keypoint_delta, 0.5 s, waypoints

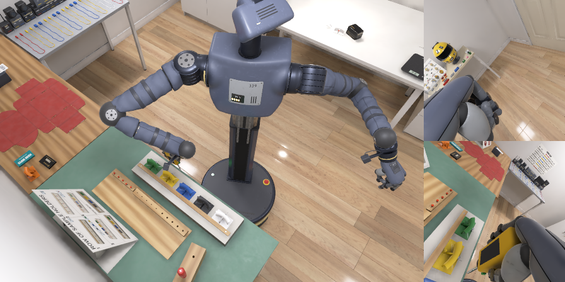R -226 1209 701, -2 100 7, -74 -6 67, 34, tips 2 18 122, 24 65 125, 6 70 127, -13 69 122, -28 87 110. L 623 1101 496, 0 100 0, -53 0 85, 0, tips 21 -44 80, 18 -47 124, 6 -44 74, -10 -40 66, -22 -38 60. Base. Camera 1444, -3 84 55, 100 3 0

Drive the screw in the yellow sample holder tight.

R473506508475499505509499496t507542486i497478491m499482493r501493498l500500500 L500500500t501500500i499498501m500500500r500501500l500500500 B500500500
